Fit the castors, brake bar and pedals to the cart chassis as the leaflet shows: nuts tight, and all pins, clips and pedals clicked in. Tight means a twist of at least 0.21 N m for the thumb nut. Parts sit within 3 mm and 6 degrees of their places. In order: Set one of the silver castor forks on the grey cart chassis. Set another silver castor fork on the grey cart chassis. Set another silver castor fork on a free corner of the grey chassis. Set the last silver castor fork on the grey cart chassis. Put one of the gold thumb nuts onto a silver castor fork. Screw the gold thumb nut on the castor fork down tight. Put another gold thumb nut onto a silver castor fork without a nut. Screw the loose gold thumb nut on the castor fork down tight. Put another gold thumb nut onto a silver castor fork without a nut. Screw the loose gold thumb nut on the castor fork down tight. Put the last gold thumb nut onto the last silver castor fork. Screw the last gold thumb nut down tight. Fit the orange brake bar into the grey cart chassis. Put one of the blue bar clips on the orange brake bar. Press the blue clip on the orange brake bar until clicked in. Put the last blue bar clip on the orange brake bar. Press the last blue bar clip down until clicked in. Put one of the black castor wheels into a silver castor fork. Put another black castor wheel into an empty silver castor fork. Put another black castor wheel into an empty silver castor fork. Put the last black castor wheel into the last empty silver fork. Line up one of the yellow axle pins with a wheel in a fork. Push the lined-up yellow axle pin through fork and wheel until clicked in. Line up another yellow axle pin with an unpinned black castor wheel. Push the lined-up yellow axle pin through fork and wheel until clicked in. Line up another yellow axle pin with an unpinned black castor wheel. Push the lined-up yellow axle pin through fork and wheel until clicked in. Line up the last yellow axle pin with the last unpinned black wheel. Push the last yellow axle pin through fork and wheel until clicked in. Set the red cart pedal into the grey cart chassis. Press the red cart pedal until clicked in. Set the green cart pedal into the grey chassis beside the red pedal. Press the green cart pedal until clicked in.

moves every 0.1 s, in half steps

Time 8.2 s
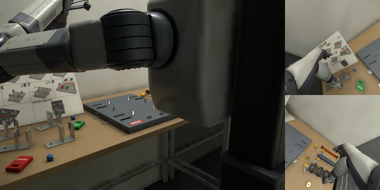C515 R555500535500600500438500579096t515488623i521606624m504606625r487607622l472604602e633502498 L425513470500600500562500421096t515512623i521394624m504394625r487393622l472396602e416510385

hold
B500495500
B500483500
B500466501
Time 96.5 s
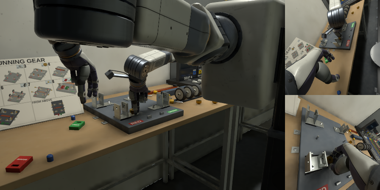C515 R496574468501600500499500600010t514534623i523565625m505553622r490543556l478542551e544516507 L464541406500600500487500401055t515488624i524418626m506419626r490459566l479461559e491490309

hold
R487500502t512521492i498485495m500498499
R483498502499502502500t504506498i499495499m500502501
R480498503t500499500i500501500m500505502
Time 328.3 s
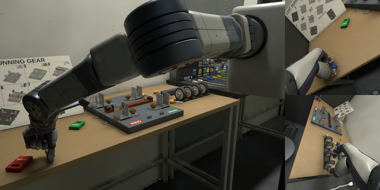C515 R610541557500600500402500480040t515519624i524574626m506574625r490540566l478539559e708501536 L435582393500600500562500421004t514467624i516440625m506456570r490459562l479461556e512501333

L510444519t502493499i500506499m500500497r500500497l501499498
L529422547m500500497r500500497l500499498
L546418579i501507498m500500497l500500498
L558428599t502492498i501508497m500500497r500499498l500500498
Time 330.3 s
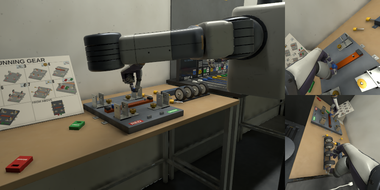C515 R610541557500600500402500480040t515519624i524574626m506574625r490540566l478539559e708501536 L496557495500600500562500422005t516467624i515439625m506456564r490457557l479459552e480509398

L561546598
L541548567t501492498i501508498
L522542535t501490497i502510497
L509524514t501493498i501507498
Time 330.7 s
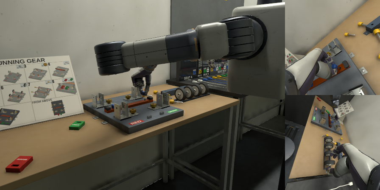C515 R610541557500600500402500480040t515519624i524574626m506574625r490540566l478539559e708501536 L506565510500600500562500422005t516467624i516439626m506456564r490457557l479459552e482515416

L503510504
hold
hold
L500500500
hold
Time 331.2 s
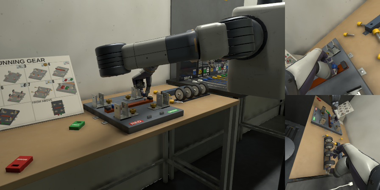C515 R610541557500600500402500480040t515519624i524574626m506574625r490540566l478539559e708501536 L506567511500600500562500422005t516467624i516439625m506456564r490457557l479459552e482516417

hold
L501502498
L504504497
L505506496
L504508497
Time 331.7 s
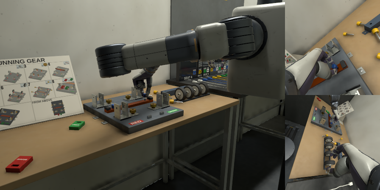C515 R610541557500600500402500480040t515519624i524574626m506574625r490540566l478539559e708501536 L507568510500600500562500422005t516467624i516439625m506456564r490457557l479459552e482517417

L501512498
L500514500
L500514500e500498500
L500512500
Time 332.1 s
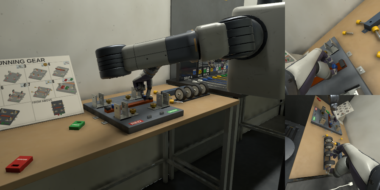C515 R610541557500600500402500480040t515519624i524574626m506574625r490540566l478539559e708501536 L507570510500600500562500422005t516467624i516439625m506456564r490457557l479459552e483518416

L500510500
L500512500
L500510500
hold
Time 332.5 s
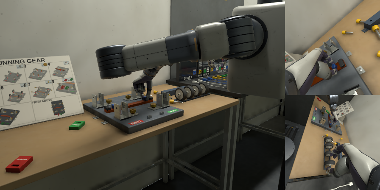C515 R610541557500600500402500480040t515519624i524574626m506574625r490540566l478539559e708501536 L507572510500600500562500422005t515467624i516440625m506456564r490457557l479459552e483518417

Lt500491498i501508498
Lt501490498i502510497m500499499
Lt501488497i502512496l500499499
L500500500t502487496i502513496r500499499
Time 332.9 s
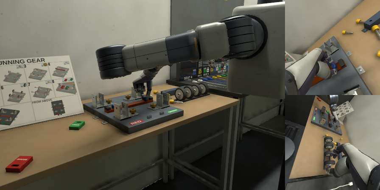C515 R610541557500600500402500480040t515519624i524574626m506574625r490540566l478539559e708501536 L507572510500600500562500422005t515467624i516440625m506455563r490457557l478458551e483518416

hold
Lt502487496
hold
L500500500
hold
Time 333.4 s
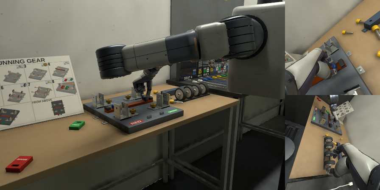C515 R610541557500600500402500480040t515519624i524574626m506574625r490540566l478539559e708501536 L507571510500600500562500422004t515467624i516440625m506455563r490457556l478458551e483518417

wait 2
Lt502488496
L500502500t501494498i501506498
L500504500t500501500i500499500
L500506500t500502500i500498500
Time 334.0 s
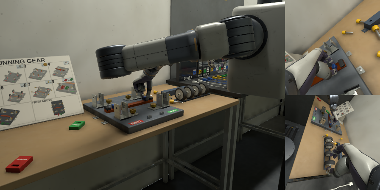C515 R610541557500600500402500480040t515519624i524574626m506574625r490540566l478539559e708501536 L507571510500600500562500422006t515468624i516439625m506455563r490457556l478458551e483518417

Lt500504500i499496500
Lt500506500i499494500m500501503r500502502l500501502
Li499493500r500501503l500501503
Lt500503500i500497500m500501507r500502507l501502506
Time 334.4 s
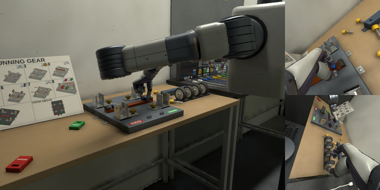C515 R610541557500600500402500480040t515519624i524574626m506574625r490540566l478539559e708501536 L507572510500600500562500422014t515473624i515433626m507456565r490458558l478459553e483518417

Lm500500505l500501503
Lm500500503r500500504l501502504
Lm500500502r500500502l501501503
L500490500m500500502r500500502
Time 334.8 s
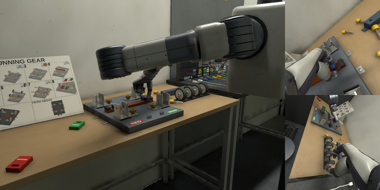C515 R610541557500600500402500480040t515519624i524574626m506574625r490540566l478539559e708501536 L507572510500600500562500422015t515474624i515432626m507456570r490459564l479461558e483518417

L500478500l500500502
L500470500m500500502r500501501
L498474499m500500502r500501501
L498482499
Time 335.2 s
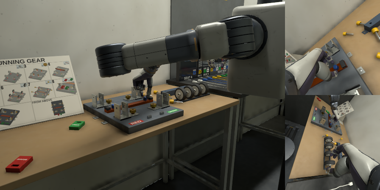C515 R610541557500600500402500480040t515519624i524574626m506574625r490540566l478539559e708501536 L507568510500600500562500422015t515474624i515432626m507456572r490460565l478461560e482516417

Lm500500502
hold
hold
L500500500t500496500i500506500
hold
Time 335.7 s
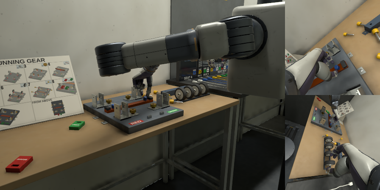C515 R610541557500600500402500480040t515519624i524574626m506574625r490540566l478539559e708501536 L506567510500600500562500422014t515473624i515433626m507456574r490460566l478461560e482516416

Lt500496500i500506500
Lt500496500i501506500
Li501506500
Lt500496500i501506500
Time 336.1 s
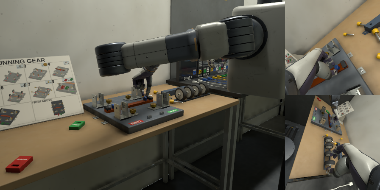C515 R610541557500600500402500480040t515519624i524574626m506574625r490540566l478539559e708501536 L506567510500600500562500422004t515468624i516441626m507456574r490460566l478461560e482516416

Lt500496500i501506500
Lt500496500i501506499
Lt500496500
Lt500496500
